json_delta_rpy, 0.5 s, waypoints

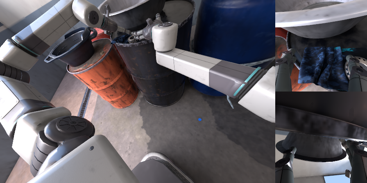R 711 452 56, 53 84 -13, -84 50 -21, 126, tips 0 -75 146, 12 73 147, -12 74 147. L 655 620 49, 65 34 -68, 29 -94 -19, 126, tips 0 75 145, 12 -74 147, -12 -74 147. Camera 307 64 266, 25 57 -78, 62 -71 -32

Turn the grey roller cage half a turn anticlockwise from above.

{"right": {"position": {"x": 0.3, "y": 0.7, "z": -3.8}, "rotation": {"roll": -1.0, "pitch": -0.9, "yaw": -0.1}, "thumb": {"thumb_x": 0.0, "thumb_y": 0.1, "thumb_z": 0.1}, "index": {"index_x": 0.0, "index_y": 4.8, "index_z": -2.1}, "middle": {"middle_x": 0.0, "middle_y": -0.1, "middle_z": 0.0}}, "left": {"position": {"x": -30.4, "y": 8.5, "z": -2.2}, "rotation": {"roll": 0.3, "pitch": 0.4, "yaw": -0.1}, "thumb": {"thumb_x": 0.0, "thumb_y": -0.1, "thumb_z": 0.0}}}
